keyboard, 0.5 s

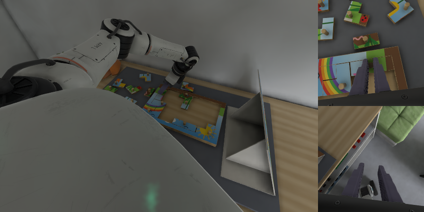R 393 266 -135, 25 97 3, 10 0 -100, 34. L 13 525 602, -42 88 21, 45 0 89, 12. Base. Head 55 47. Camera 570, 0 73 68, 100 0 0

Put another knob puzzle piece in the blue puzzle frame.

L> r10 z15
